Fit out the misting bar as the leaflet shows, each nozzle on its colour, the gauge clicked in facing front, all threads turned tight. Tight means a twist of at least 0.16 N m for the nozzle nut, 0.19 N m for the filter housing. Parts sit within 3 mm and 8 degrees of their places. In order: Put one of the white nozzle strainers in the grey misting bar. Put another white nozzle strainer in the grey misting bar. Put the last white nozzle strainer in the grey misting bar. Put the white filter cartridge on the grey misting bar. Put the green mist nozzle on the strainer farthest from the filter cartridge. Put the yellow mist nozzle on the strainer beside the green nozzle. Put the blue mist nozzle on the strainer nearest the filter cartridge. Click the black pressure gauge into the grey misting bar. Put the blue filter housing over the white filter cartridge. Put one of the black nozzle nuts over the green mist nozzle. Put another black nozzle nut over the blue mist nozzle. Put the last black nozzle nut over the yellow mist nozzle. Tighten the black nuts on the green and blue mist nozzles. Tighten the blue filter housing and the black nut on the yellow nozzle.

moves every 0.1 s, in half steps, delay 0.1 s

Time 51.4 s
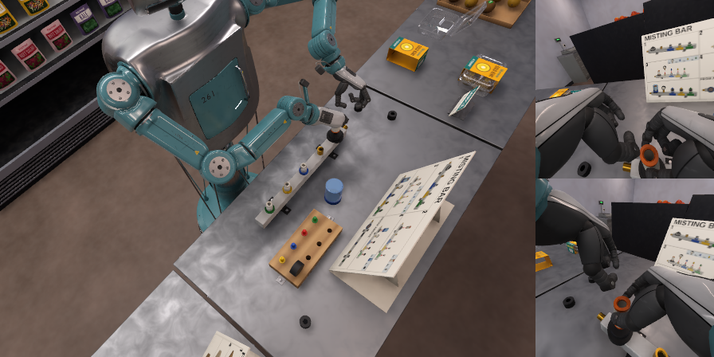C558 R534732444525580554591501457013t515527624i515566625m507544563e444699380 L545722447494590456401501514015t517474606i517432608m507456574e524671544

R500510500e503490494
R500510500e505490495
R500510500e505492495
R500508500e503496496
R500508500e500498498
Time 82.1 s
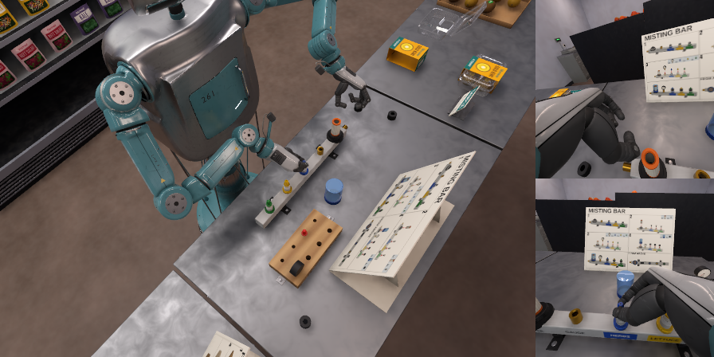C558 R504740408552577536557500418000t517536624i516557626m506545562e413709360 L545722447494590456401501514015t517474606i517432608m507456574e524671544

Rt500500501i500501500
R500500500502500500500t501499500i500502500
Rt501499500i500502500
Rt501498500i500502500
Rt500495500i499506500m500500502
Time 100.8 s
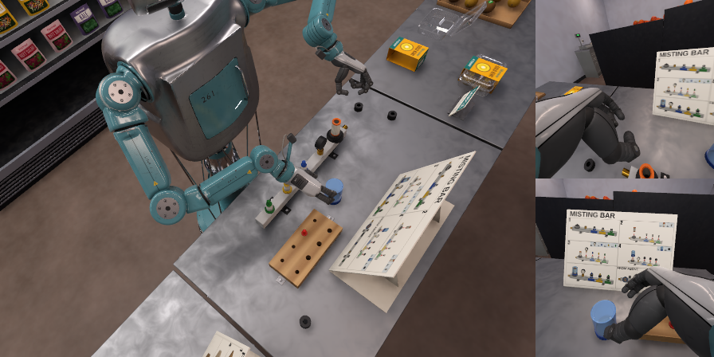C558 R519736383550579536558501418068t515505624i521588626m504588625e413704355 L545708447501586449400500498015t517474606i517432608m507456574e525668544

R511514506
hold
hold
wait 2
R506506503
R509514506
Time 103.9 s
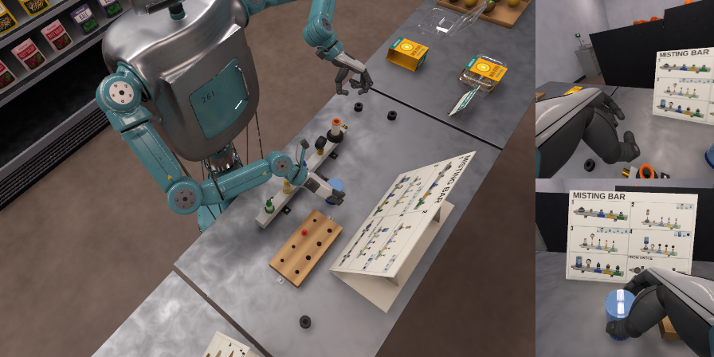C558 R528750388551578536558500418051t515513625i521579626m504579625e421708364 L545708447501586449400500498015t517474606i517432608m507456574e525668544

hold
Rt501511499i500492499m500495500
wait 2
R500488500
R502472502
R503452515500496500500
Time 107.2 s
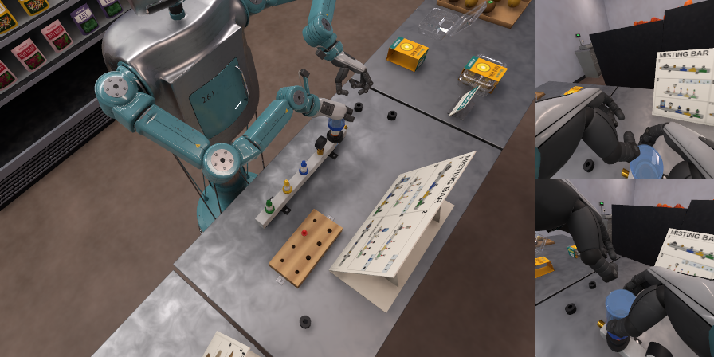C558 R534723444525581554591500458049t515514625i521578625m504579626e449688375 L545708447501586449400500498015t517474606i517432608m507456574e525668544

R500534500e495510503
R500528500
R498522500
hold
hold
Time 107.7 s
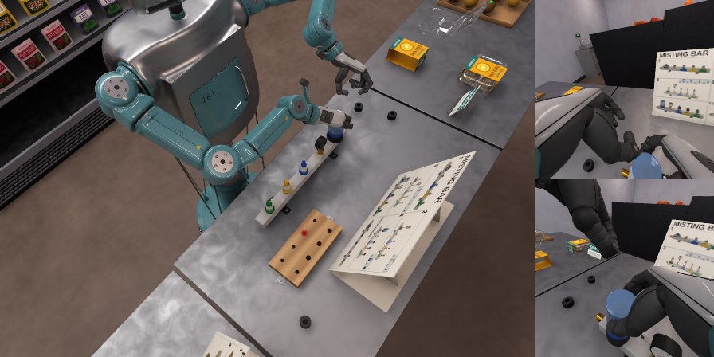C558 R534731444525581554591500458049t515514625i521578625m504579626e448691376 L545708447501586449400500498015t517474606i517432608m507456574e525668544

hold
R502502500
R502506500
R500508500
R500508500
R500508500
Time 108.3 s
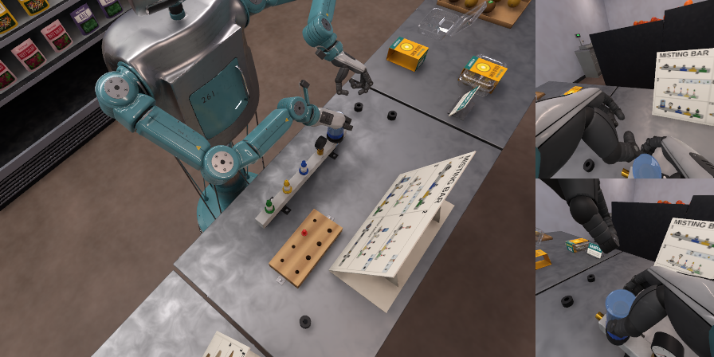C558 R534733444525581554591500458049t515514625i521578625m504579626e448692376 L545708447501586449400500498015t517474606i517432608m507456574e525668544

R500506500
hold
R498498500
hold
Rt499511498i499493499m501495498
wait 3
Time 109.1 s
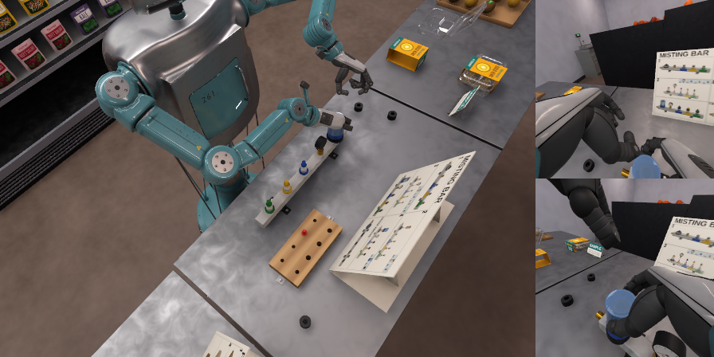C558 R534734444525581553591500458051t515513625i522579625m504580626e447693377 L545708447501586449400500498015t517474606i517432608m507456574e525668544

Rt500505500i500496500m500498500
Rt500500501i501500500m500500501
Rt500499500i500501500m500501500
Rt500499500i500502500m500501500
R500500500t500498500i499502500m500502500
Rt500497500i500503500m500503500
Rt500493500i500507500m500508500
hold
Rm500504500
R500498498i500502500
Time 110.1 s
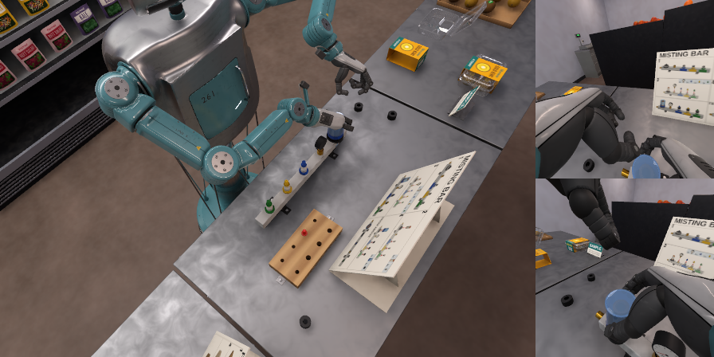C558 R534734444525581554591500458066t515506625i521587625m504588626e447693377 L545708447501586449400500498015t517474606i517432608m507456574e525668544

R497488491
R493476484
R490466478
R487466469500502500500
R481476450500506502500
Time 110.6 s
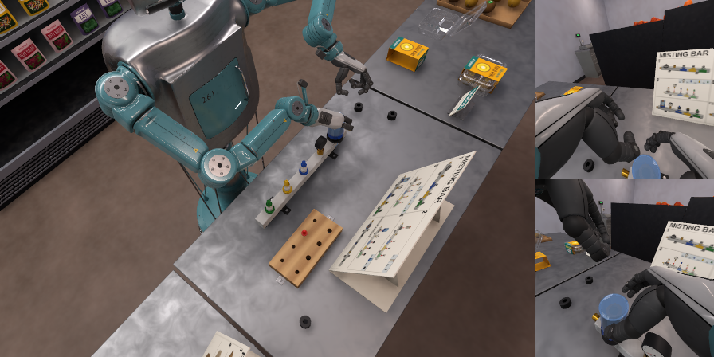C558 R532728440525581553591500458068t515505625i521588626m504588626e447691373 L545708447501586449400500498015t517474606i517432608m507456574e525668544

R476486427500510502500e467492445
R472494408500512500500e454494437
R467502399500516500500e444498437
R466506396500520500500e441500443
R467508399500522500500e440500449
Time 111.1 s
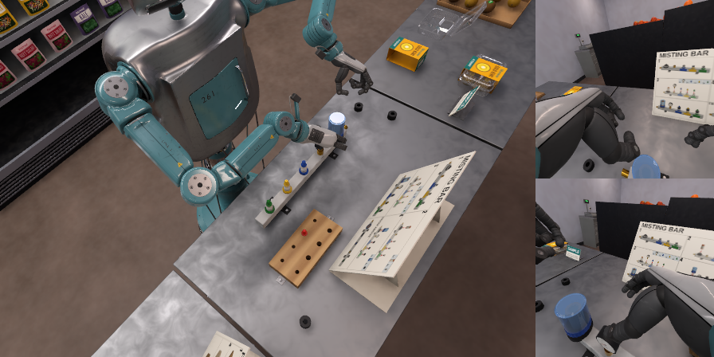C558 R525726418531581550585501447068t515505625i521588626m504588626e437689359 L545707447501586449400500498015t517474606i517432608m507456574e525668544

R467510399500522502500
R467512399500524502500
R467512399500526502500
R467512399498528500500e442498469
R470514397498528500500e446494472
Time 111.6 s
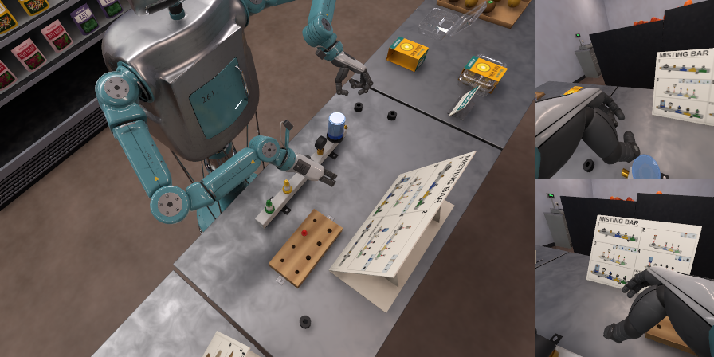C558 R517729390540581542571501430068t515505625i521588626m504588626e420690347 L545708447501586449400500498015t517474606i517432608m507456574e525668544

R469516399500528502500e449496477
R469518399500530502500e451498481
R469518399498530502500e454498486
R469518399498530502500e457496488
R469518399500528500500e461496489
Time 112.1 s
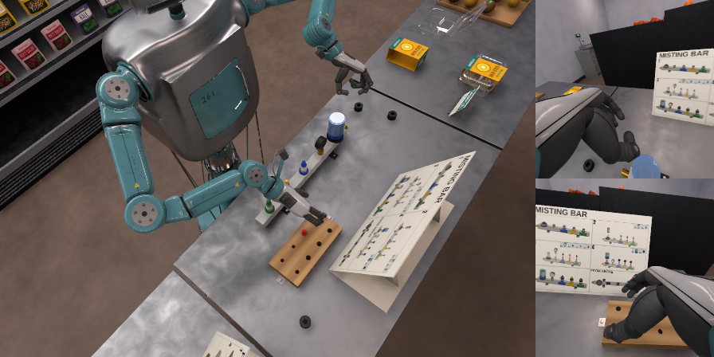C558 R509733362549582529550501413068t515505625i521588626m504588626e406689341 L545707447501586449400501498015t517474606i517432608m507456574e525668544

R471518399500528500500e465496490
R471520399500528502500e473496493
R471522399498528502500e476496496
R471522399498528502500e482498497
R473522400500526500500e486498498
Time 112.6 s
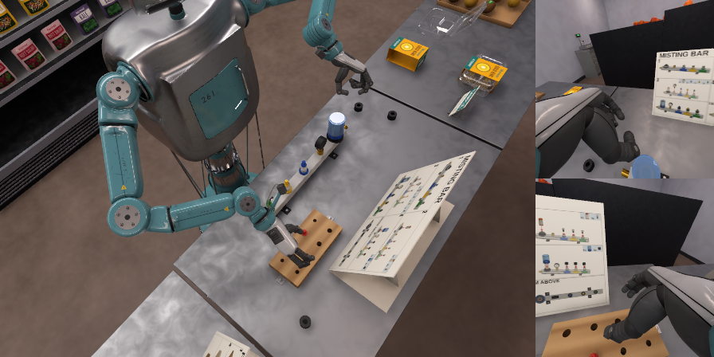C558 R501738334554583515526500403068t515505625i521588626m504588626e398688339 L545707447501586449400501498015t517474606i517432608m507456574e525668544

R475524400500524500500e492498499
R475526400500524500500e498500500
R477528400500522502500e504502501
R479530401498520502500e512502502
R483532403498518500500
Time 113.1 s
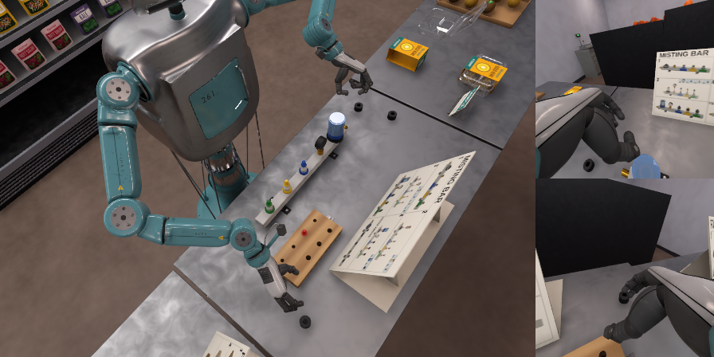C558 R494745307556583503504501400068t515505625i521588626m504588626e396687338 L545708447501586449400500498015t517474606i517432608m507456574e525668544

R488530421500514500500
R496526444500508500500
R505522470
R510520490
R508512499
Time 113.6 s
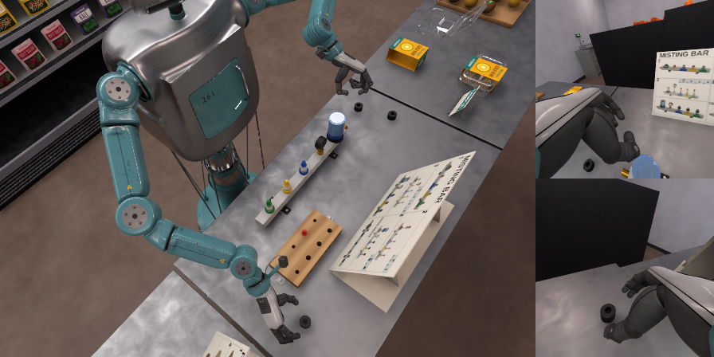C558 R493753291556583498496501400068t515505625i521588626m504588626e402689340 L545708447501586449400500498015t517474606i517432608m507456574e525668544

hold
hold
hold
R506506499t500505500i500495500m500494500
R513514498t500511500i500489500m500489500
R516518499498502502500t500511500i500489500m500490500
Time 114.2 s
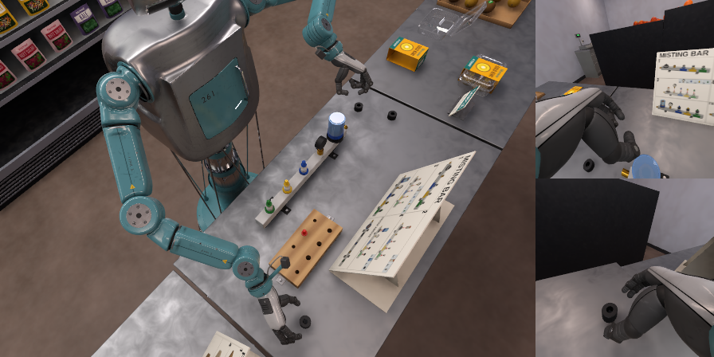C558 R494754291556583498496501400066t515506625i521587626m504587626e404690341 L545708447501586449400500498015t517474606i517432608m507456574e525668544

R517520497t500504500i500498500m500499500
R514520499t500499500i500499500m500498500
R512518500i500499500m500499500
R510516500t500503499i500496499m500497499
R508512499t500502500i500498500m500498500
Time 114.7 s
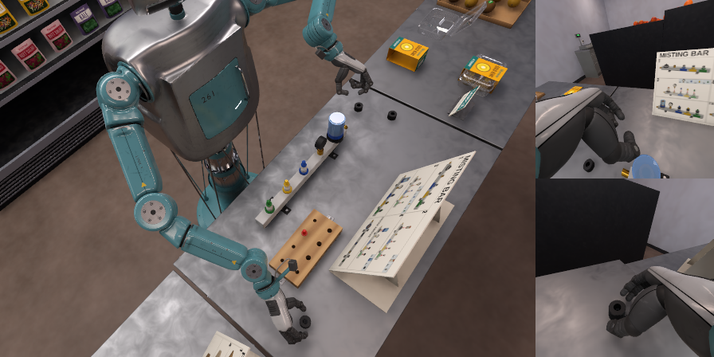C558 R498759290555583497495500400050t515514625i521578626m504578626e411693345 L545708447501586449400500498015t517474606i517432608m507456574e525668544

Rt500502500i500499500m500499500
R502502498t500505500i500496500m500498500
R500502500t500510499i500493499m500497499
Rt500501500i500501500m500501500
hold
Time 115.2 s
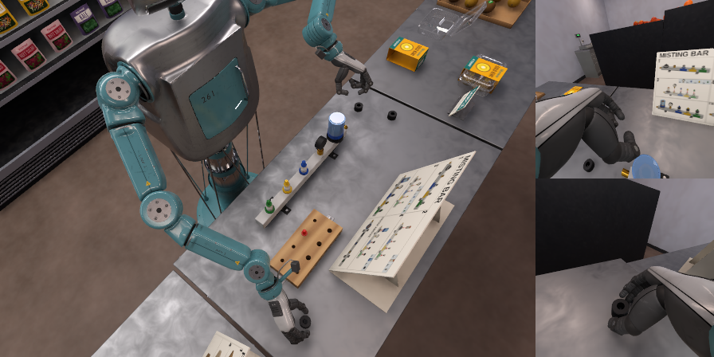C558 R499761290555583497495499400039t516520624i521573625m504575625e414693346 L545707447501586449400500498015t517474606i517432608m507456574e525668544

Rt500500501i500499501m500499501
Rt500504500m500496500
Ri500495500
Rt500506500i500494500m499495500
Ri500494500m499496501
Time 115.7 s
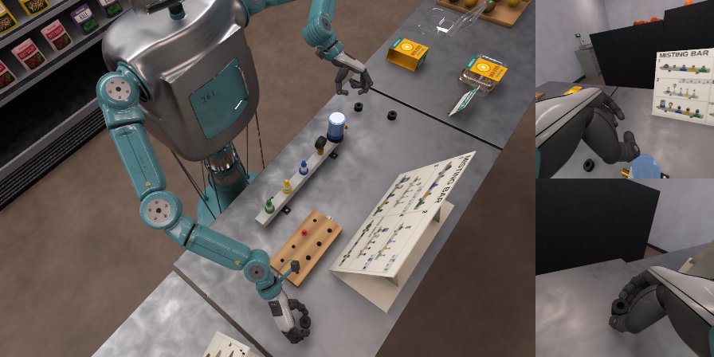C558 R499761290555583497495499400034t516523624i521571626m505572625e413693346 L545708447501586449400500498015t517474606i517432608m507456574e525668544

Rt499504500i500494500m500496501
Rt500499500i500499500m500495500
Rm500494499
Rm500494499
Rt500508499i500494499m500499500
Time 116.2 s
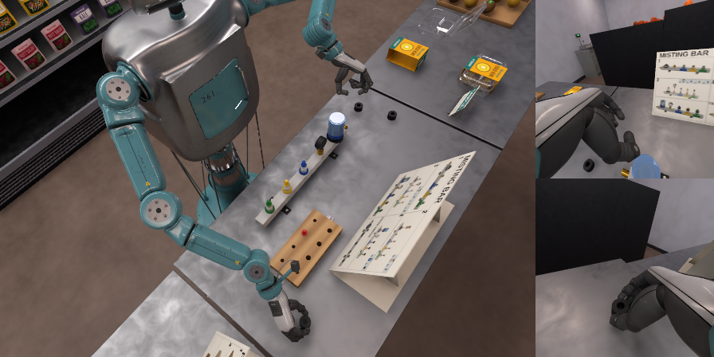C558 R499761290555583497495499400028t515524625i521567626m504567625e413693346 L545708447501586449400500498015t517474606i517432608m507456574e525668544

Rt500514497i499491498m500500499
Rt500517496i499489497m500498499
Ri499490497
Rt501513496i500491497
Rt501514496i500490497
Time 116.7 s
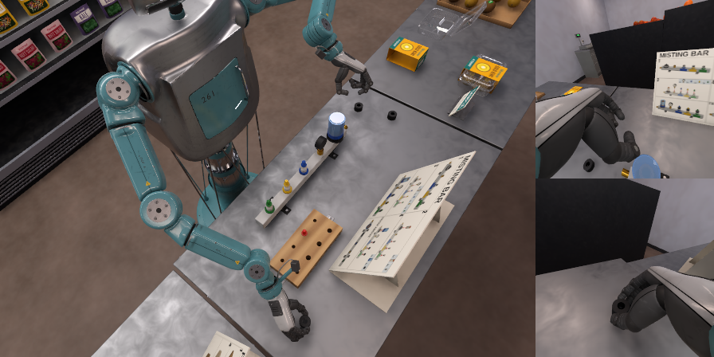C558 R499761291555583497495499400025t515526624i521565626m504566625e413693346 L545708447501586449400500498015t517474606i517432608m507456574e525668544

hold
hold
R500488500
R499476504500498500500
R494462521500494500500t502510498i499493498m500497499
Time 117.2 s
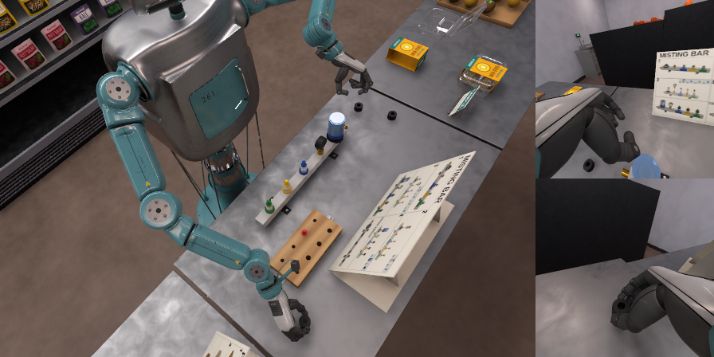C558 R499760291555583497495500400025t514526624i522565626m504567625e413693346 L545708447501586449400500498015t517474606i517432608m507456574e525668544

R488454545500490498500e444480472
R481452564500484498500t502511498
R476452577502480500500t501512498i499491498
R474456587502476500500t501514497m500496499
R474458589500472500500i499490497
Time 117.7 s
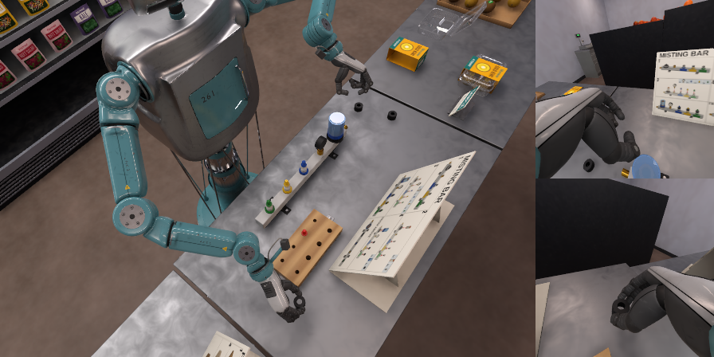C558 R495748303556583503506499400025t515526624i521565626m504567625e398688339 L545708447501586449400500498015t517474606i517432608m507456574e525668544

R474460589500470500500e444474486
R474464591502468500500e451472487
R474466591502468500500i500490497e457474490
R476468591502468500500
R475470593502468500500
